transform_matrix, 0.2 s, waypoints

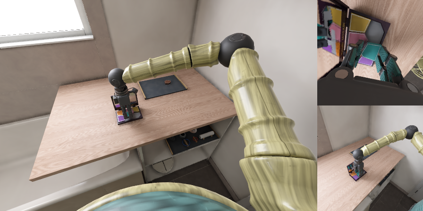R 666 96 54, 0 -1 -100, -98 -21 0, 44. Camera 131 -11 601, 71 -10 -69, -14 -99 0
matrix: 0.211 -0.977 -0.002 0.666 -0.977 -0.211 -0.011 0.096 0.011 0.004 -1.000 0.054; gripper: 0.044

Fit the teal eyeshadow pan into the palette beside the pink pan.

matrix: 0.210 -0.978 -0.001 0.666 -0.978 -0.210 -0.007 0.097 0.007 0.003 -1.000 0.052; gripper: 0.035
